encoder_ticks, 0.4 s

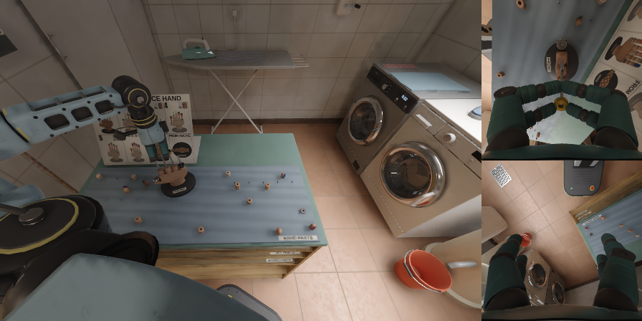R joints 0 133 35 114 -37 96 131, 333 -240 456, 0 0 -100, 0 100 0, 112, tips 19 -66 131, 19 66 131, -19 66 131, -19 -66 131. L joints 72 101 -76 115 -88 86 65, 351 464 195, 1 0 -100, 63 77 1, 0, tips 19 6 108, 19 -6 108, -19 -15 109, -19 13 109. Torso joints 755. Base. Head 29 49. Camera 120 38 632, 58 31 -75, 48 -88 0
2047,3565,2444,3341,1628,3140,3537,112,19,-66,131,19,66,131,-19,66,131,-19,-66,131,2870,3200,1189,3359,1042,3021,2788,0,19,6,108,19,-6,108,-19,-15,109,-19,13,109,755,0,0,2048,2373,2604

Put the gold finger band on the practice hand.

2047,3565,2444,3341,1628,3140,3537,112,19,-66,131,19,66,131,-19,66,131,-19,-66,131,2855,3196,1173,3356,1030,2993,2790,0,19,3,106,19,-1,105,-19,-9,105,-19,8,105,755,0,0,2048,2373,2604
